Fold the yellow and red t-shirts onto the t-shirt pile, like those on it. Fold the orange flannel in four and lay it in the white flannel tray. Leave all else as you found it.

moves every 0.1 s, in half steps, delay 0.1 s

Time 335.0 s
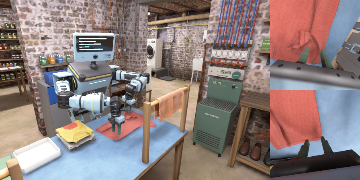C519 R468653475500600500577500436040e392593475 L479652556484597516424477561038e523595616

L497542490
L518530471502500501500
L534516458
L541506451
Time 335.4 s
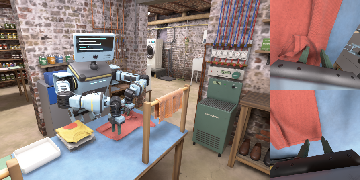C519 R469653475500600500577500436040e392593475 L479660553482597518425474560038e522599613

L544502448
L543502450e485496465
L546498452497500495500e487488472
L550492456493500492500e491488480
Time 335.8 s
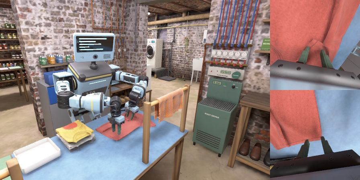C519 R469653475500600500577500436040e392593475 L490661541482597518425474560038e518599605

L554480464492500491500e496484489
L554470471489500488500e501478498
L555466475487500487500
L560470476489500488500
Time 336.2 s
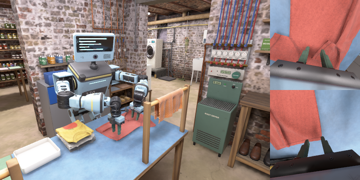C519 R469653475500600500577500436040e392593475 L501656533489599511423484562038e518595603

L563482476490500490500
L564494474490500490500
L563502476492500491500
L566502478492500491500
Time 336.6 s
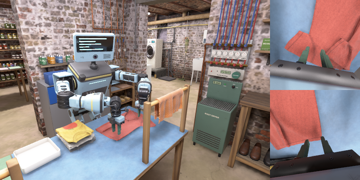C519 R469653475500600500577500436040e392593475 L513653528495600505422494563038e517593603

L567504479492500494500e494496488
L563504481494500495500
L551504484495500493500
L537504489497500495500
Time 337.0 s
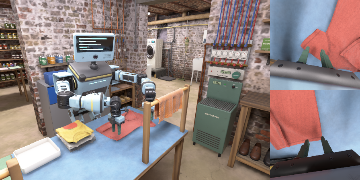C519 R468653475500600500577500436040e392593475 L528654524500600499422501563038e516593600

L519502495
L506502499498500499500
hold
hold
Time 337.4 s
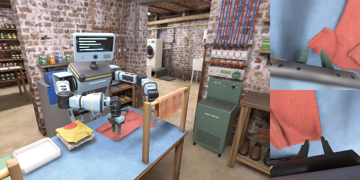C519 R468653475500600500577500436040e392593475 L533654522502600497422504563038e515594599

R501508498 L501506498
R503516500 L501514498502500501500
R503526500 L502524497
R502534497 L505528497502500501500
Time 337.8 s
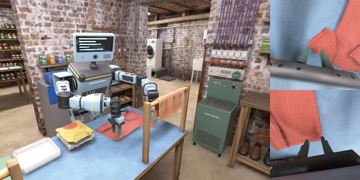C519 R469655475500600500577500436040e392594475 L533656522502600498422503563038e515595598

R502536497 L505530497503500502500
R504534495 L505530497
R502528497 L505524497502500501500
R501520498 L502518497
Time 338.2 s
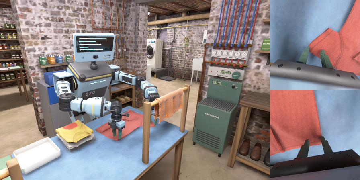C519 R469663474500600500577500436040e393599476 L534663521500600499422501563038e512599594

R500510500500500500497 L501510498
R500504500500500500496
R501502498500500500510
R501502498500500500503
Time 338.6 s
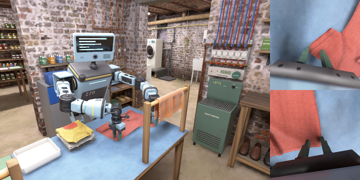C519 R469665474500600500577500436036e393599476 L535664521500600500422500563038e511600594

hold
hold
hold
hold
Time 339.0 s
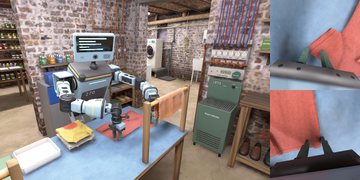C519 R469665474500600500577500436039e393599476 L535664521500600500422500563038e511600594

hold
hold
R500504500
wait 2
R500504500500500500493 L500502500500500500493
R499504502500500500490 L499502502500500500490
R498504503 L498502503
R498504503498500499494 L498502503500500500494
